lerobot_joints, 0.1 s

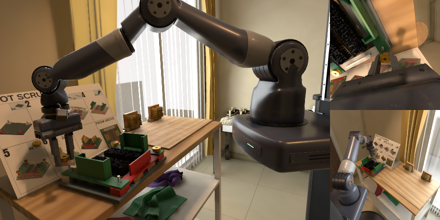R joints -2 71 42 0 67 42, 692 21 79, 0 0 -100, 64 77 0, 27. Torso joints 536. Base. Camera 417 587 314, -4 -98 -20, -100 5 -6
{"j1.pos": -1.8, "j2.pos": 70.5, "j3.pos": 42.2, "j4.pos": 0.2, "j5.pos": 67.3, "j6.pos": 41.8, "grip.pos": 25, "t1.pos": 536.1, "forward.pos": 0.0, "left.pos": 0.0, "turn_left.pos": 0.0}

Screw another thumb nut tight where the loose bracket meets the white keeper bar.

{"j1.pos": -2.5, "j2.pos": 68.7, "j3.pos": 46.7, "j4.pos": 0.2, "j5.pos": 64.2, "j6.pos": 42.4, "grip.pos": 0, "t1.pos": 536.1, "forward.pos": 0.0, "left.pos": 0.1, "turn_left.pos": 0.0}
